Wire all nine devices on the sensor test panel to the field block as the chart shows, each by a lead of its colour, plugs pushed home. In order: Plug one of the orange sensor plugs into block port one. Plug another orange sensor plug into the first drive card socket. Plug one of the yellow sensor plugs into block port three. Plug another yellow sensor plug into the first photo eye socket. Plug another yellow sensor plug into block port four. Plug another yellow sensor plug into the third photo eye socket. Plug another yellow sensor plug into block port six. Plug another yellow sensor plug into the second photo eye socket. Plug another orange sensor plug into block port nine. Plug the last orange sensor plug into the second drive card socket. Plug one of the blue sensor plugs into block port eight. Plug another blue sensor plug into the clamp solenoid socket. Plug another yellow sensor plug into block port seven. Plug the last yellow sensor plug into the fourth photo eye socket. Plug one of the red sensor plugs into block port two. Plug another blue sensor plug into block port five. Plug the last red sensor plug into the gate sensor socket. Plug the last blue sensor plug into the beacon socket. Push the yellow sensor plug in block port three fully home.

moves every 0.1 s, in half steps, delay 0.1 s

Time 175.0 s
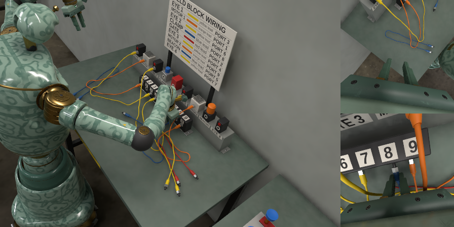C546 R527765487518597514562500421013e496706410 L404709588532594486457501410032e321688599

R486500490
R490498494
hold
hold
hold
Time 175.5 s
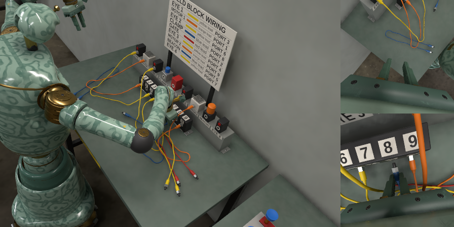C546 R526765486520597515562500421013e496706407 L404709588532594486457500410032e321688599

hold
hold
hold
R502498500
R504496502500502500500
R506496504
